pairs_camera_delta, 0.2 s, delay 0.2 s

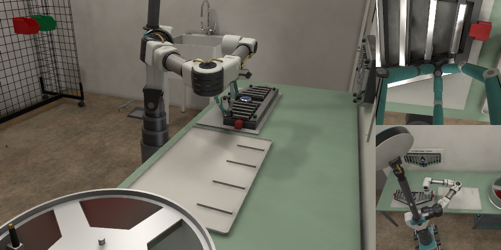R 174 -66 1498, -2 91 42, -73 28 -63, 13, tips 0 -14 198, 11 6 198, -11 6 198. Base. Camera 611, 0 -91 -41

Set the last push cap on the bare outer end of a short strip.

position x=+0 y=-3 z=-2 rotation rx=-0.2 ry=+0.2 rz=-0.5 grip=+3 thumb thumb_x=+0 thumb_y=-2 thumb_z=+0 index index_x=+2 index_y=+2 index_z=+0 middle middle_x=-2 middle_y=+2 middle_z=+0 | base forward=+0 left=+0 turn_left=+0.0
